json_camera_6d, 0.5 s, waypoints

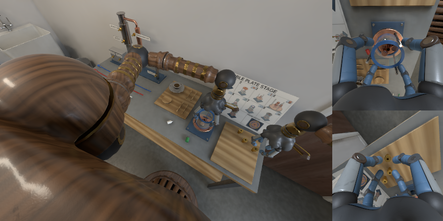R 548 201 692, 1 57 82, -95 -25 18, 46, tips 0 -33 179, 33 0 179, 0 33 179, -32 0 179. L 250 30 742, 1 57 82, 20 80 -56, 108, tips 0 64 178, 63 0 179, 0 -63 179, -64 0 179. Camera 1610, 0 -57 -82
{"right": {"position": [0.548, 0.201, 0.692], "rotation": [-0.311, 0.782, -0.540, -0.950, -0.253, 0.182], "gripper": 0.046, "thumb": [0.000, -0.033, 0.179], "index": [0.033, 0.000, 0.179], "middle": [0.000, 0.033, 0.179], "ring": [-0.032, 0.000, 0.179]}, "left": {"position": [0.250, 0.030, 0.742], "rotation": [0.979, -0.171, 0.111, 0.204, 0.804, -0.559], "gripper": 0.108, "thumb": [0.000, 0.064, 0.178], "index": [0.063, 0.000, 0.179], "middle": [0.000, -0.063, 0.179], "ring": [-0.064, 0.000, 0.179]}}

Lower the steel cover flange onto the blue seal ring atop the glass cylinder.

{"right": {"position": [0.547, 0.201, 0.692], "rotation": [-0.311, 0.782, -0.540, -0.950, -0.253, 0.182], "gripper": 0.046, "thumb": [0.000, -0.033, 0.179], "index": [0.033, 0.000, 0.179], "middle": [0.000, 0.033, 0.179], "ring": [-0.033, 0.000, 0.179]}, "left": {"position": [0.250, 0.022, 0.730], "rotation": [0.979, -0.171, 0.111, 0.204, 0.804, -0.559], "gripper": 0.108, "thumb": [0.000, 0.062, 0.178], "index": [0.062, 0.000, 0.179], "middle": [0.000, -0.062, 0.179], "ring": [-0.062, 0.000, 0.179]}}
